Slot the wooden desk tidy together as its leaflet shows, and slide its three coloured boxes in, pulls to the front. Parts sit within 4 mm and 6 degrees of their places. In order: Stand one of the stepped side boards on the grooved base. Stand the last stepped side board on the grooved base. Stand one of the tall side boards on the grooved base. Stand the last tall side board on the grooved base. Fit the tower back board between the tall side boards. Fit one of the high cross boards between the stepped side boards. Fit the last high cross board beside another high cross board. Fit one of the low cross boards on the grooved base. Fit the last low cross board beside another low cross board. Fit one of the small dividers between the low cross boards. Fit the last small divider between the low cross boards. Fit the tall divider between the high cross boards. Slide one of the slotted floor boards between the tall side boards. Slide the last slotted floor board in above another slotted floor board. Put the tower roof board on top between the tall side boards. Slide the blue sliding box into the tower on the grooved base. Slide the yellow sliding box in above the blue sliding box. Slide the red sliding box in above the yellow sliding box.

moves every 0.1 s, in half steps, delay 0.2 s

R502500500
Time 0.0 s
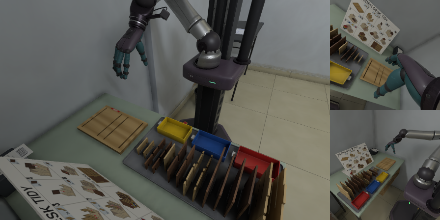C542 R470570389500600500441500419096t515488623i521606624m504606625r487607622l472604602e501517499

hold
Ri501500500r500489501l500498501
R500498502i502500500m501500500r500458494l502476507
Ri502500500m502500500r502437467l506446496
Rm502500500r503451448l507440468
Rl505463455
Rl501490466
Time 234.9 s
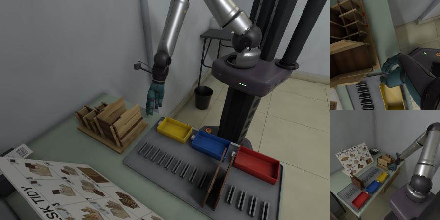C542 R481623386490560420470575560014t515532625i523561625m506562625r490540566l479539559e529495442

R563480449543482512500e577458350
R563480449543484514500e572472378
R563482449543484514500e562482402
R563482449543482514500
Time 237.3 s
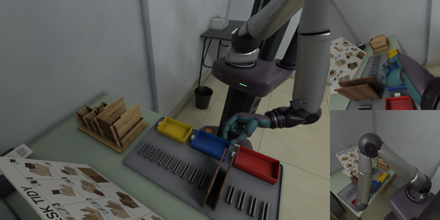C542 R551610335430550448436490576014t515532625i523561625m506562625r490540566l479539559e587507359

R486562460
R484534471
R489516486498500500500
hold
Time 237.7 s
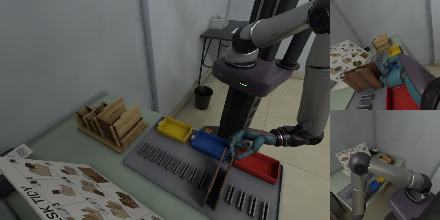C542 R554621327426540447437485576014t515532625i523561625m506562625r490540566l479539559e593523350

hold
hold
hold
hold
R501498504
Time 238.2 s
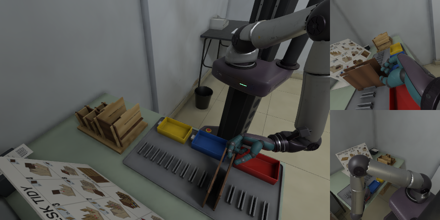C542 R553623325425540446437486577014t515532625i523561625m506562625r490540566l479539559e593526349

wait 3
R496498489
R489498478
R486498470
R484498473
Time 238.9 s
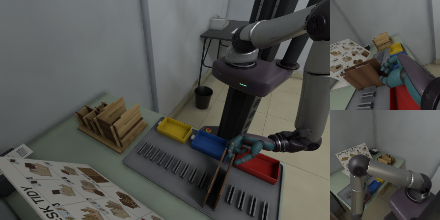C542 R552623324425540446437486577014t515532625i523561625m506562625r490540566l479539559e592526349

R487498476
R490500480
R495500487
hold
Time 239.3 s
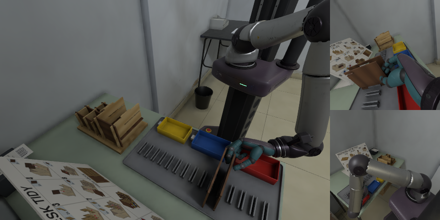C542 R550623319425540446437486577014t515532625i523561625m506562625r490540566l479539559e591527348

hold
hold
Rt500506500i498498500m499498501
Rt502514496
Rt502514495m499498500
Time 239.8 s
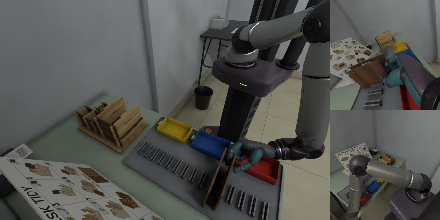C542 R550623318426540446437486577013t515534625i523561625m506562625r490540566l479539559e591527348

Rt503514495m499499500
Rt502513494i499499500m499498499
Rt502513493i499497499m499496498
Rt502514493i499495499m499494498
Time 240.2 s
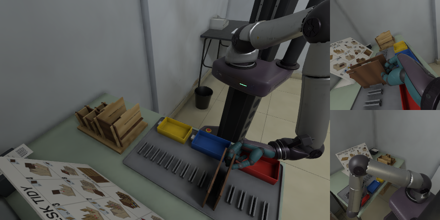C542 R550623318426540446437486576001t517545621i521561626m504561626r490540566l479539559e591527348

Rt501512494i499494498m500494497
Rt500509496i500494498
Rt500507497
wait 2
R500486502507500496500
